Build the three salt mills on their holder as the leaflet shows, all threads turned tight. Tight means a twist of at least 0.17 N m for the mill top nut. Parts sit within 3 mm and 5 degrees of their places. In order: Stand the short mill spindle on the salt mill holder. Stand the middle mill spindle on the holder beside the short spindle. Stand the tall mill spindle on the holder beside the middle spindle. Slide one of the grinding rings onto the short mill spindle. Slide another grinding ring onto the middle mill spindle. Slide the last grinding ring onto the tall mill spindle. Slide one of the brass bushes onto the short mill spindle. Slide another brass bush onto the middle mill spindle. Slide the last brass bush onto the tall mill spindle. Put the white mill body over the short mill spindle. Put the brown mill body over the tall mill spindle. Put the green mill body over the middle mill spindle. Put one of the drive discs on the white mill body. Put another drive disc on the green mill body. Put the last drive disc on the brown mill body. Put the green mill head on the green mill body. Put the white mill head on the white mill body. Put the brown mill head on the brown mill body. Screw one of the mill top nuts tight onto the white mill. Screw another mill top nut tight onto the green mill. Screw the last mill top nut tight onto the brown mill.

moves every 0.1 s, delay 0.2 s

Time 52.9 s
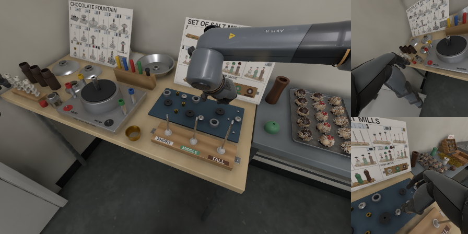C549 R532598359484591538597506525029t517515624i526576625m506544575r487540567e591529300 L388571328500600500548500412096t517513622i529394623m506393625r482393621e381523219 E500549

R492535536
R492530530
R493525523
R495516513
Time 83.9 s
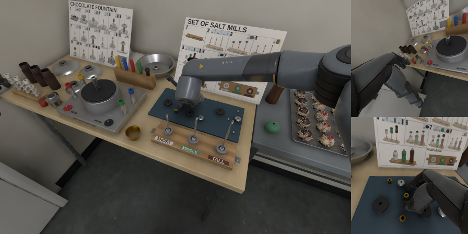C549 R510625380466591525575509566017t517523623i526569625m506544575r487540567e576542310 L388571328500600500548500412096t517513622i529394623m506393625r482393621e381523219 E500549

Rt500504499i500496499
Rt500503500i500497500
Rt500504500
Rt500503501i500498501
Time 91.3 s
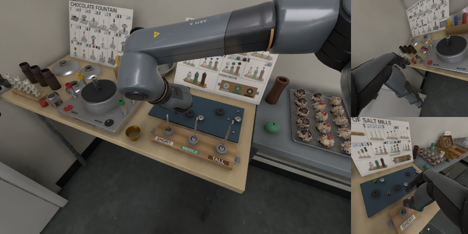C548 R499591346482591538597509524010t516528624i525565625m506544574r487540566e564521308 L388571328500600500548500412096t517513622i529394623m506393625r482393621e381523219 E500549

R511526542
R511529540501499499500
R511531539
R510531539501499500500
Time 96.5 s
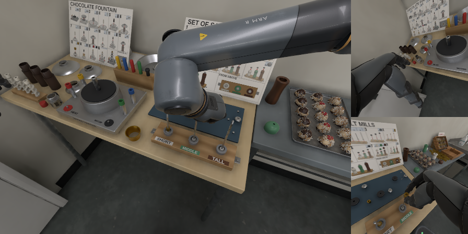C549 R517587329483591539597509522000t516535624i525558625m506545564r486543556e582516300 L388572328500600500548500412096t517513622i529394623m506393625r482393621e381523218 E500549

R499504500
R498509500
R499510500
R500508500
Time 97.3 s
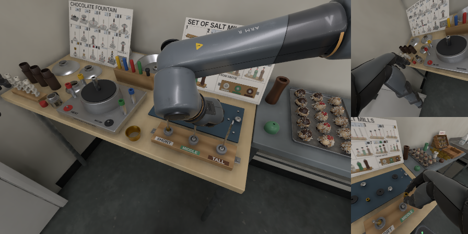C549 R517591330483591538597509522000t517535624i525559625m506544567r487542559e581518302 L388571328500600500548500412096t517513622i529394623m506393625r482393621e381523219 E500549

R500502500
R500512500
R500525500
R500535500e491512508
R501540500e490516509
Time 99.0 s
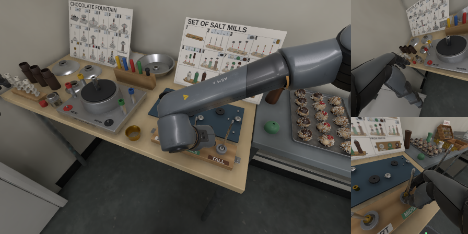C549 R517618330483591539597509522000t517535624i525558625m506545566r487542558e574531308 L388571328500600500548500412096t517513622i529394623m506393625r482393621e381523219 E500549

Li500501500m500552458r505562459
Lm500529461r503544450
Lm500509478
Lm500503491
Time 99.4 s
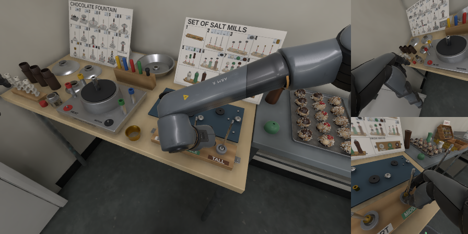C549 R517618330483591539597509522000t517535624i525558625m506545565r486543557e574531309 L388571328500600500548500412076t517513622i529394624m506447601r486444608e381523219 E500549

Lm500501494r500501494
Rt501505499i499494498m500500499 L502501501t500497501i499508502m500500496r500499495
Rt501502499i500498499m500500499 L510504505500501499500t500492502i499513502
Rt500499500i500501500m500500501 L521509510500502497500t500489502i499515501
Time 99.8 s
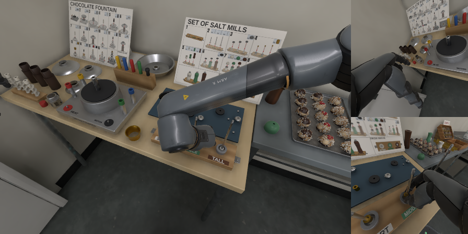C549 R517618330483591539597509522000t517535624i525558625m506545565r486543557e574531309 L388571328500600500548500412071t517513622i529395624m506457577r487461571e381523219 E500549

R500500501t500499500i500501500m500500501 L532514515500504496500t500489501i499511500
Rt500498500i500502500 L539517519501505495500t500488500i499510500
Rt500497500i500502500 L542519520501505495500t500490500i499511500
R501498499t500493500i500506500m500500501r500499501 L543519520501505494500t500490500i499511500
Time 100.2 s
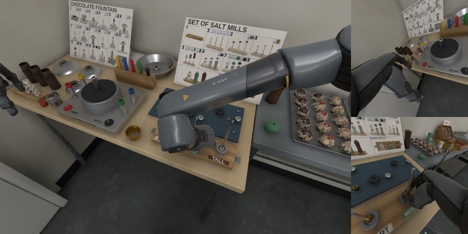C549 R517618330483591538597509522002t517534624i525560625m506545565r486543557e574531309 L396575332504600500545498411052t517502624i527411625m506456575r487460567e379523224 E500549

R502492491t500494500m500499505r500499505 L543518520501505494500t500490500i499511500
R503485484t500496500i500503500m500499507r500498506 L543518519501505494500t500491500i499512500
R503476484500498499500t500499500m500499507r500498506 L543518519501504494500t500492500i499508500
R503467488498496498500r500499505 L543518519500504495500t500492500i500507500
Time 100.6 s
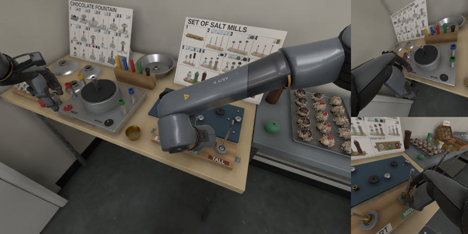C549 R517616328483591538597509522010t517528624i525565625m506544567r487542559e575530308 L415583340512599500538496408033t517490624i526424625m506456575r487460567e377525238 E500549

R502458495497493497500m500500503 L543518520501505495500t500491500
R502451500497491496500 L543519520501505494500t500496500e507506538
R504449501496490496500 L543519519501505494500t500494498i499509497m500500499r500500499e510507538
R510451501496489496500 L543518519501505495500t500497500i500501500m500500499r500501500
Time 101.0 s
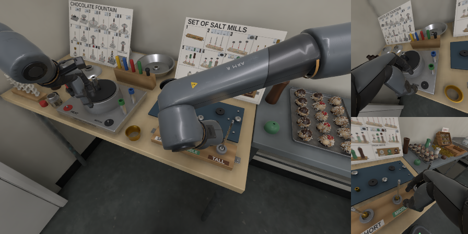C549 R518603323483592535596507528011t517527624i525565625m506543574r487540566e580522304 L434591349520598499531493405018t517480624i525434625m506456575r487460567e378529256 E500549

R523458502496488495500 L542519519501504495500t500497499i500501499r500501500
R535466503496488495500 L542519520501504494500t500493499i499504499m500500498r500500498
R545479503496489496500 L543520520501505494500t499498500i500498500m500500501r500499500
R550489502496489496500 L543520519501505494500m500500501
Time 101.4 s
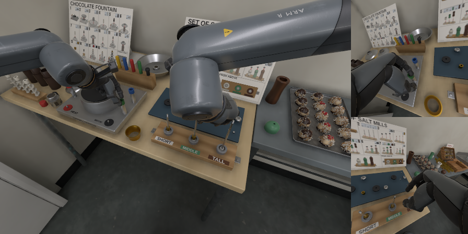C549 R524582323484595527590502543011t517527624i525565625m506544575r487540566e592512293 L453599357527596498524491403012t517475623i525437625m506456574r487460567e383533273 E500549

R551494502496490495500 L542521519501504494500r500500501
R551496502496491495500 L540521519501504495500
R551497503497491496500 L540522518501504495500
R552496502497490496500 L538522516502504495500
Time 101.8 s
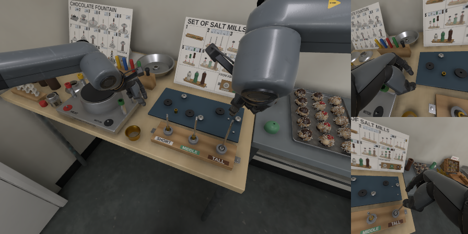C549 R544575324487597519582500557011t517527624i525565625m506544575r487540566e612515271 L471608366536593496516490402010t516473623i525436624m506456575r487459566e391540288 E500549

R552496502497490495500 L532520509
R552496502497491495500 L523517501501501498500e515506512
R551496502496491496500 L511510498e509503506
R551496502496490496500
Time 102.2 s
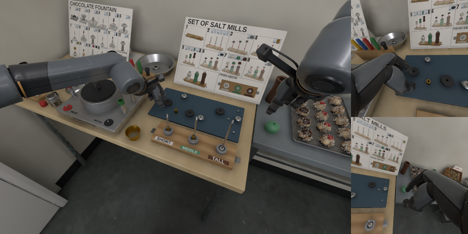C549 R566574325490599512573498569011t517527624i525565625m506544575r487540566e622522246 L488617372541591495510490401011t516473623i525435625m506456575r487460566e402549298 E500549

R551496502497490496500e499515464 L499500500
R551496502497490496500e498513471
R551497502497491496500e497509477
R550498502497491496500e497507482
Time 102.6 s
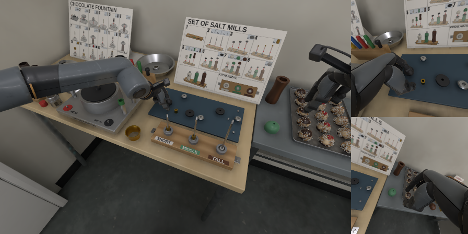C549 R589572326495600506562499579011t517527624i525565625m506544575r487540566e624529227 L491620372542591495509491401011t516473623i525435625m506456575r487460566e404549299 E500549

R541497502497492496500
R530497501498494497500
R516499500
R505500500500499499500
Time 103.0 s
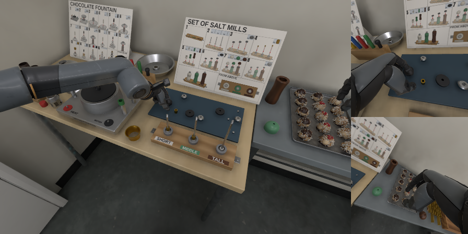C549 R610571327500600501551499586011t517527624i525565625m506544575r487540566e622532220 L491620372542591496509491401011t516473623i525435625m506456575r487460566e404549299 E500549

hold
hold
hold
hold
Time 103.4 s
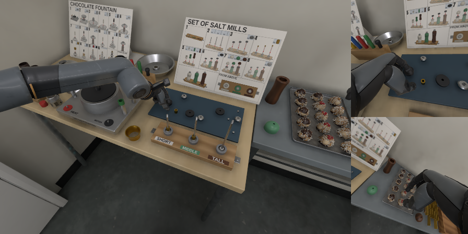C549 R614571327501600500548499588011t517527624i525565625m506544575r487540566e622532219 L491620372542591496509491401011t516473623i525435625m506456575r487460566e404549299 E500549

L507503498
L513506497499500501500
L516508496
R501500500 L515509496
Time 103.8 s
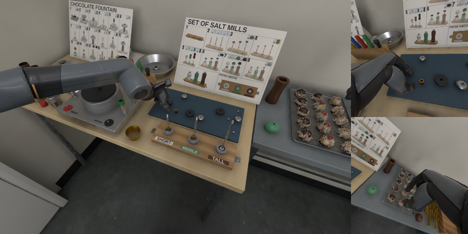C549 R614571327501600500548499588011t517527624i525565625m506544575r487540566e622532219 L493621371542591495509490401011t516473623i525435625m506456575r487460566e405550300 E500549

L511510497
L505510498
L502506499
hold
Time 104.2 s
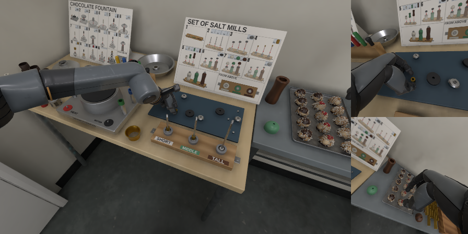C549 R614571327501600500548499588011t517527624i525565625m506544575r487540566e622532219 L498625370541591495509490401011t516473623i525435625m506456575r487460566e409552303 E500549

L500500500
hold
Lt501497500i500501500
Lt501495500i500504500
hold
Lt500496500i500504500
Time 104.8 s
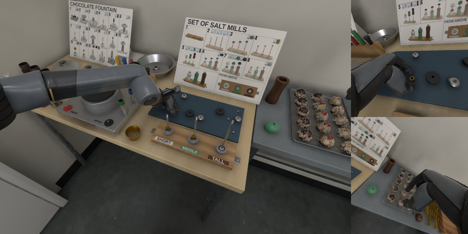C549 R614571327501600500548499588011t517527624i525565625m506544575r487540566e622532219 L499626370541591495509490401010t516472623i525435625m506456575r487460566e409553303 E500549

Lt500496500i500504500
Lt500496500i500504500
Lt500496500i500504500
Lt500498499i500503499
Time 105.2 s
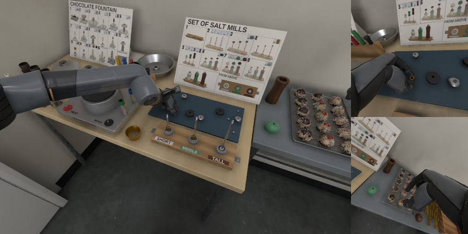C549 R614571327501600500548499588011t517527624i525565625m506544575r487540566e622532219 L499626370541591495509490401003t517467624i525440625m506456575r487460566e409553303 E500549

Lt501494498i500506498m500500498r500500498
Lt501490497i499509496m500500497r500500497
L500498500
L500488499t502490497i499510496m500500497r500500497
